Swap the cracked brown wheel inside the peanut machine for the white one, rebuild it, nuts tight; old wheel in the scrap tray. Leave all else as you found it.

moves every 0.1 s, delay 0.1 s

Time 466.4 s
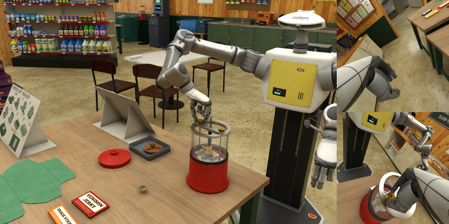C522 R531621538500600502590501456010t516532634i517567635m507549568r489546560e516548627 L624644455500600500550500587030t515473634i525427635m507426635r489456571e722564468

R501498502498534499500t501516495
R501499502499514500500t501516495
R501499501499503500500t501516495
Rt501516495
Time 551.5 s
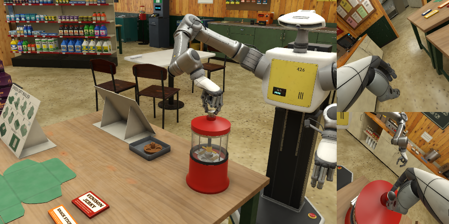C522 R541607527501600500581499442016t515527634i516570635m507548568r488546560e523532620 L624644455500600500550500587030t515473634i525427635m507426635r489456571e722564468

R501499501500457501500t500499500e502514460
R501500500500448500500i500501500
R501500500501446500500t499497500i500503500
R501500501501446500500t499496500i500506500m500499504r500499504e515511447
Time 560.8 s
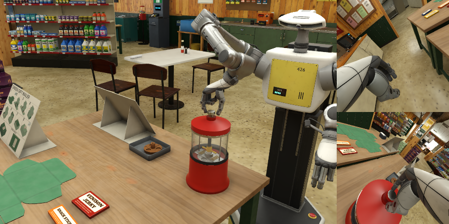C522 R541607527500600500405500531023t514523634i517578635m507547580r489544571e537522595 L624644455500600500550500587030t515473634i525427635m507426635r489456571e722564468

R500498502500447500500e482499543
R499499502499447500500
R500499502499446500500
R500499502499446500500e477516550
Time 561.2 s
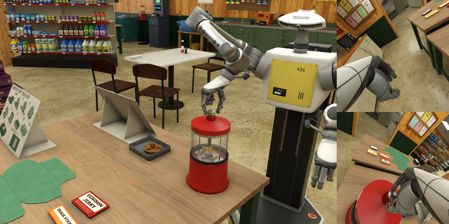C522 R541607527500600500406500466023t514523634i517578635m507547580r489544571e531523608 L624644455500600500550500587030t515473634i525427635m507426635r489456571e722564468

R499499502499446500500
R499499501499451499500
R498498501498470499500
R499498501498489499500
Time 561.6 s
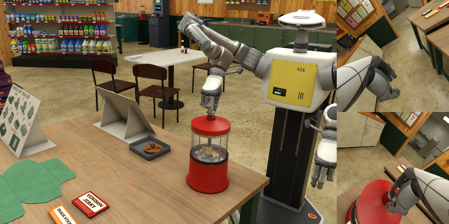C522 R541607527500600501459501409023t514523634i517578635m507547580r489544571e522531629 L624644455500600500550500587030t515473634i525427635m507426635r489456571e722564468

hold
hold
R500499501500500500500
hold
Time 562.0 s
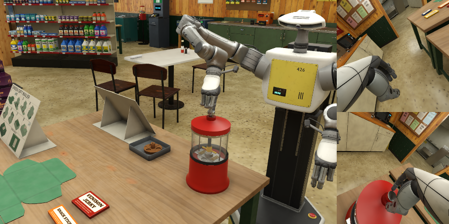C522 R541607527500600500462500407023t514523634i517578635m507547580r489544571e522532630 L624644455500600500550500587030t515473634i525427635m507426635r489456571e722564468

R500500501
hold
Rt501502500i500499500
Rt501505500i500496500
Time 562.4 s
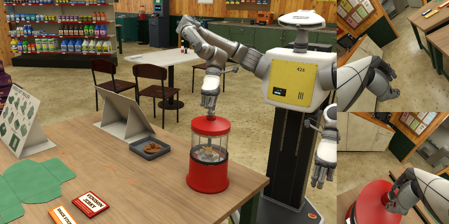C522 R541607527500600500462500407023t514524634i517578635m507547580r489544571e522532630 L624644455500600500550500587030t515473634i525427635m507426635r489456571e722564468

Rt501505500
Rt501505500i500496500
Rt501504500i500496500
Rt500499500i500496500
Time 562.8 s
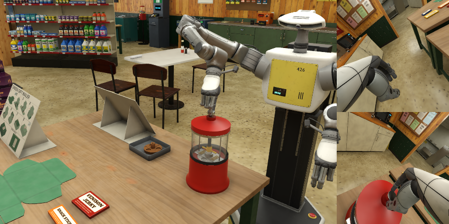C522 R541607527500600500462500407016t515528634i517573635m507547580r489544571e522532630 L624644455500600500550500587030t515473634i525427635m507426635r489456571e722564468

Rt500503499i500498499
Rt501510498i501492498m500500498r500500498
Rt502518495i502486496m500500496r500500497
Rt502519495i502484496r500500497
R500499501500505500500t502519494i502484495m500500497r500500497
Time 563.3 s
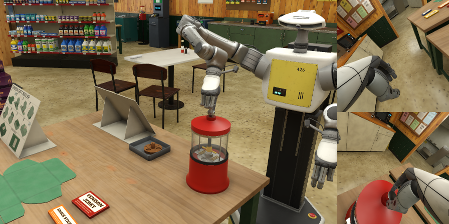C522 R541607527500600500462500407014t515530634i517571635m507547576r489544569e522532630 L624644455500600500550500587030t515473634i525427635m507426635r489456571e722564468

R500499502500522500500t502519495m500500497r500500497
R500500502500541500500t502518495m500500497r500500497e515479467
R500499501500550500500t501518495m500500497r500501497
R500499501501552501500t501518495m500500497r500501497
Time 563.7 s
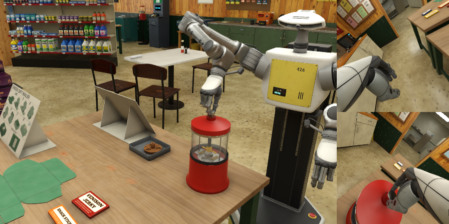C522 R541607527501600499424500435013t515530634i517571635m507547573r489544565e527526620 L624644455500600500550500587030t515473634i525427635m507426635r489456571e722564468

R500499502501553501500t502518495m500500497r500501497e523487446
R500499502501553501500t502518495m500500497r500501497
R500499502501552501500t502518495m500501497
R500499502501550501500t502518495r500501498e518504457
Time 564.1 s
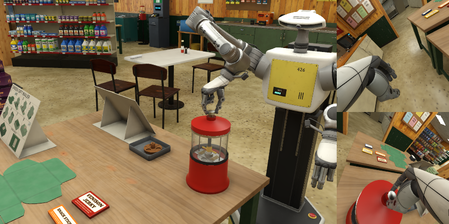C522 R541607527500600499400500503013t515530634i517571635m507548569r489546561e535522600 L624644455500600500550500587030t515473634i525427635m507426635r489456571e721564468

R500499503501541501500t502518495r500501499
R500499503500532500500t502518495
R500499503500528500500t502518495
R500499503500527500500t502518495
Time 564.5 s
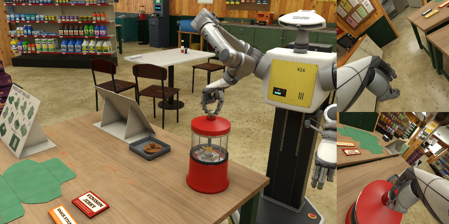C522 R541607527500600499415500552014t515530634i517571635m507548568r489546560e539525590 L624644455500600500550500587030t515473634i525427635m507426635r489456571e722564468

R501499503500526500500t502518495
R501499503500526500500t502518495e504509485
R501499503500526500500t502518495
R501499502500527500500t502518495
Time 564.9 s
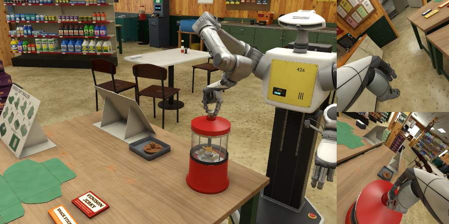C522 R541607527499600500440499580014t515530634i518571635m507548568r489546560e540528585 L624644455500600500550500587030t515473634i525427635m507426635r489456571e722564468

R501499502500527499500t502518495
R501499503500526499500t502518495
R501499503500526499500t502518495
R501499502500527500500t502519495
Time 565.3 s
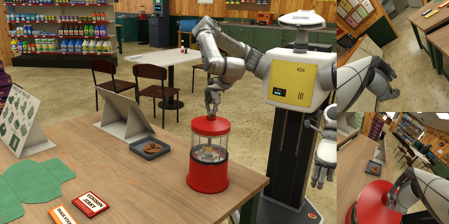C522 R541607527499600500475499597014t515530634i518571635m507548568r489546560e539532582 L624644455500600500550500587030t515473634i525427635m507426635r489456571e722564468

R501499502499527500500t502519495e497510496
R501499502499527500500t502519495
R500499502499527499500t502518495
R500499502500527499500t502519494
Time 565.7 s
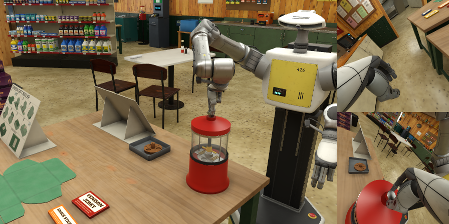C522 R541607527499600500513500599014t515530634i518571635m507548568r489546560e537536582 L624644455500600500550500587030t515473634i525427635m507426635r489456571e722564468

R500499502500526500500t502519495
R500500502499527500500t502519495
R500500502499527500500t503519494i501485496
R499499502499525500500
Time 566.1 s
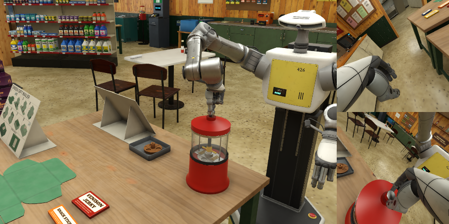C522 R542607527499600501549500587014t515529634i518570635m507548568r489546560e534539584 L624644455500600500550500587030t515473634i525427635m507426635r489456571e722564468

R498500503500516499500e496503504
hold
hold
hold
